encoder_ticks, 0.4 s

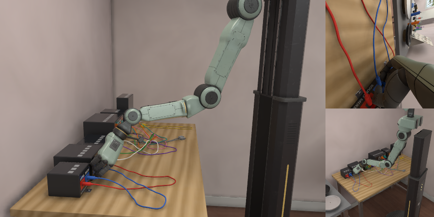R joints -3 16 67 20 -44 -104, 712 58 39, 61 -36 -71, 21 93 -29, 12, tips 22 34 129, 24 78 131, 8 52 87, -14 48 77. Torso joints 796. Base. Camera 646 1164 525, -18 -96 -20, -98 18 1
2013,2230,2808,2280,1544,864,12,22,34,129,24,78,131,8,52,87,-14,48,77,796,0,0,2048

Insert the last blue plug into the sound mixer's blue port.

2005,2220,2835,2242,1494,946,12,23,34,129,24,78,131,8,53,89,-14,48,80,796,0,0,2048
